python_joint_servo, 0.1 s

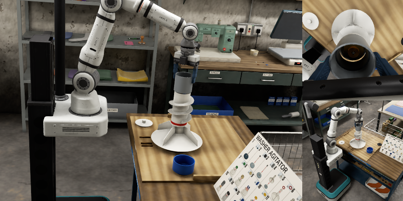R joints 13 11 101 0 68 115, 518 -101 364, 0 1 -100, 79 -61 0, 85. Torso joints 513. Base. Camera 88 -1752 917, 16 91 -37, 99 -13 9
arm.servo_j([0.220, 0.187, 1.764, 0.005, 1.193, 2.010])
arm.gripper.move(0.085)
torso.move(0.513)
base.move(0.000, 0.000, 0.000)

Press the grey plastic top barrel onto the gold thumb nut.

arm.servo_j([0.220, 0.192, 1.780, 0.005, 1.171, 2.010])
arm.gripper.move(0.068)
